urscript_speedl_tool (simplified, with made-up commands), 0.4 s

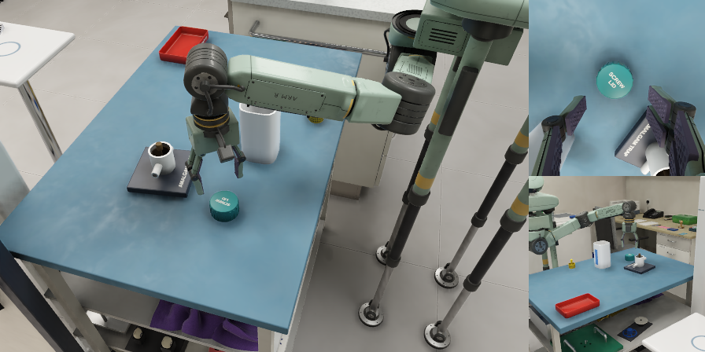R -95 646 608, 0 100 0, -92 0 -38, 74. Base. Camera 748, 0 73 69, 100 0 0

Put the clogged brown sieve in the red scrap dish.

speedl(in_tool([-0.174, 0.105, -0.071, -0.01, -0.01, 0.52]), a=5)
rq_move(98)
set_base([0.000, 0.000, 0.000])
